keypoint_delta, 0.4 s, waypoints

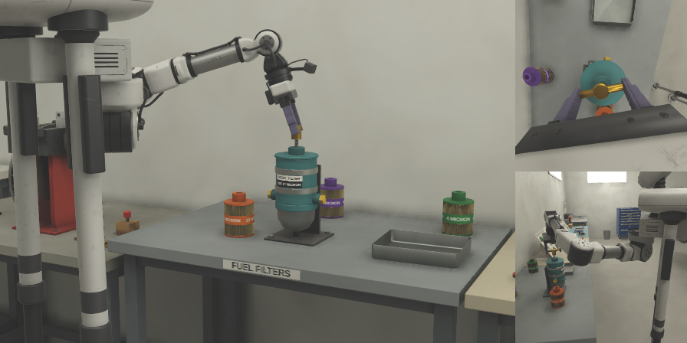R 97 179 1815, 31 95 -5, -15 0 -99, 72. Base. Camera 466, 0 16 99, 100 0 0

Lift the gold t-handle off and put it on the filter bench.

R459501459487500501511500519 B500500500
